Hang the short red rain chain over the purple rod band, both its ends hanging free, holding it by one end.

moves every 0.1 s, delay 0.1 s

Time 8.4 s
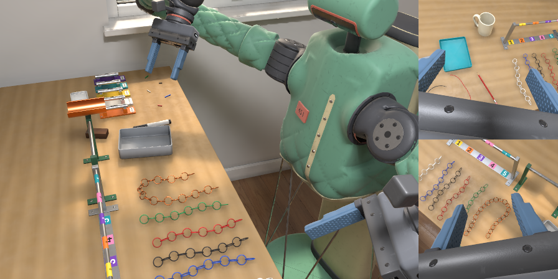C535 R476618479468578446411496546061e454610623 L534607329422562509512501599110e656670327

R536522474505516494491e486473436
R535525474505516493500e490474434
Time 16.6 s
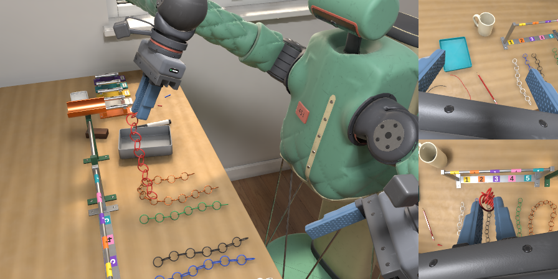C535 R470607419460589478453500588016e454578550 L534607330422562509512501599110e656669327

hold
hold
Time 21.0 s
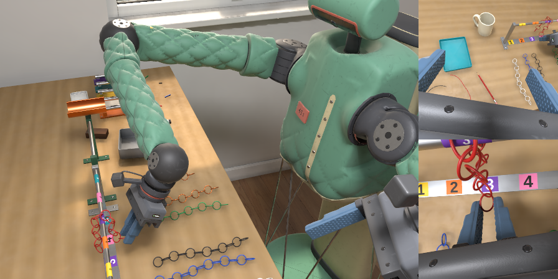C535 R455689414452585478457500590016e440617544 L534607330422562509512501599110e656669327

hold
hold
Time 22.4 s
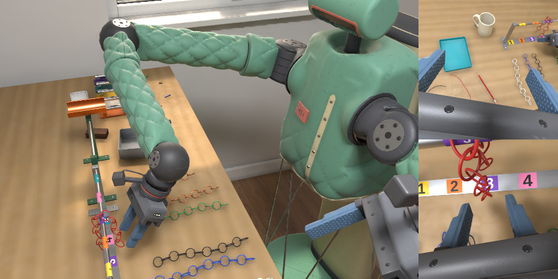C535 R456687415452585478457500590045e440616544 L534607330422562509512501599110e656669327

R515475509499500501505e504485499
R517464509e504483501
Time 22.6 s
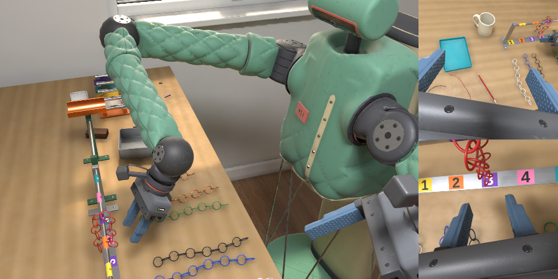C535 R459682416451584477457500590045e441612545 L534607330422562509512501599110e656669327

R516458508500500501510e506480499
R513454507499500501500e507478501
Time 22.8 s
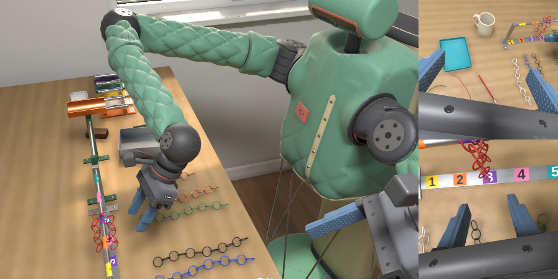C535 R463673418450584477457500590055e442607546 L535607330422562509512501599110e656669327

R510453506499500501503
R508450505
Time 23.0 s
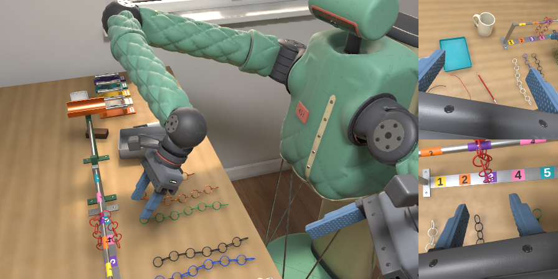C535 R465663419450583476457500590058e444602548 L534607330422562509512501599110e656669327

R506453504500501501500
R503460503499501502500
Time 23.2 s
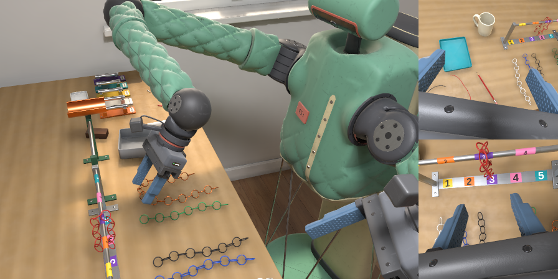C535 R467652420449583476458500591058e445597549 L534606330422562509512501599110e656669327

R502468502e506485498
R501478501
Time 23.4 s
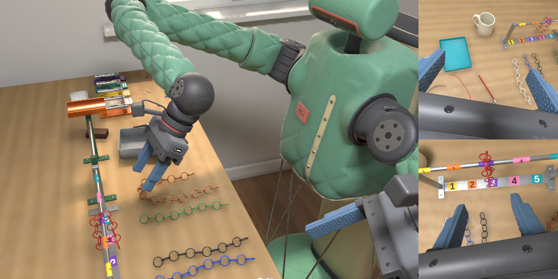C535 R467645420448582476458500591058e447593550 L534607330422562509512501599110e656669327

R501487501
R500493502
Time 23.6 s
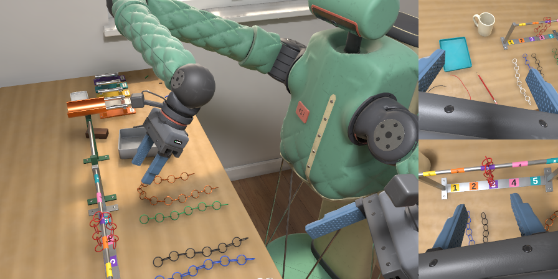C535 R467643420448582476458500591058e447591550 L535607330422562509512501599110e656669327

hold
hold
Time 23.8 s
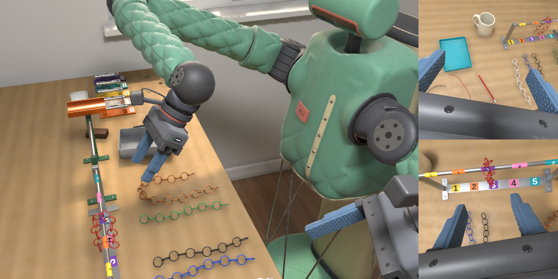C535 R467642420448582476458500591058e448591550 L534607330422562509512501599110e656669327

hold
hold
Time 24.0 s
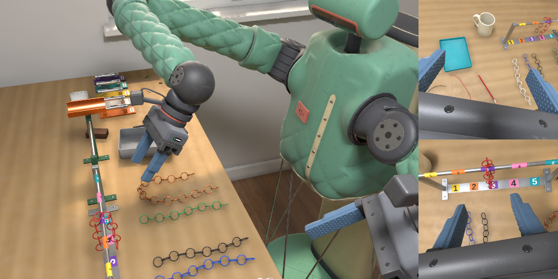C535 R467642420448582476458500591058e448591550 L534607330422562509512501599110e656669327

hold
hold
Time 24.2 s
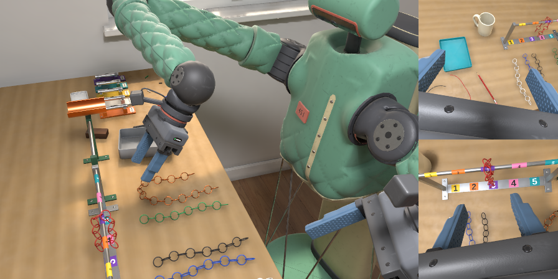C535 R467642420448582476458500591058e448591550 L534607330422562509512501599110e656669327

hold
hold
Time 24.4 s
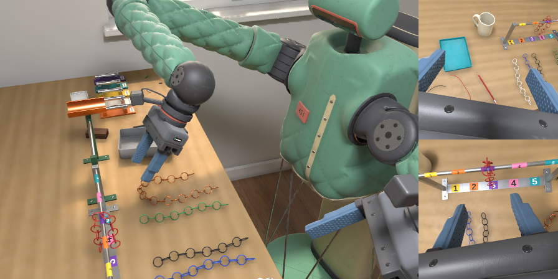C535 R467642420448582476458500591058e448591550 L534607330422562509512501599110e656669327

hold
hold
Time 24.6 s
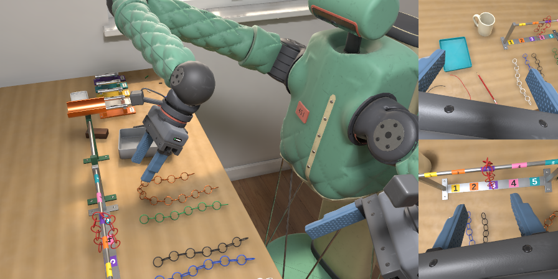C535 R467642420448582476458500591058e448591550 L534607330422562509512501599110e656669327

hold
hold
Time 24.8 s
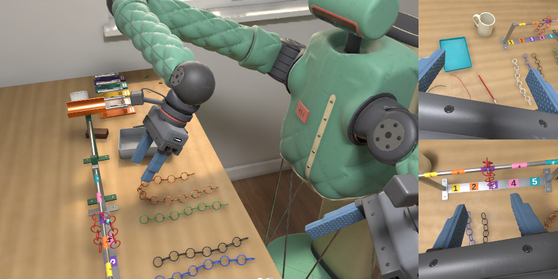C535 R467642420448582476458500591058e448591550 L534607330422562509512501599110e656669327

hold
hold
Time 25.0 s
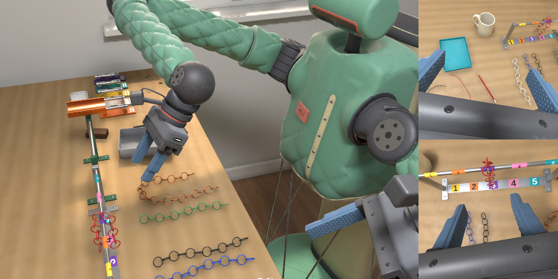C535 R467642420448582476458500591058e448591550 L534607330422562509512501599110e656669327

done
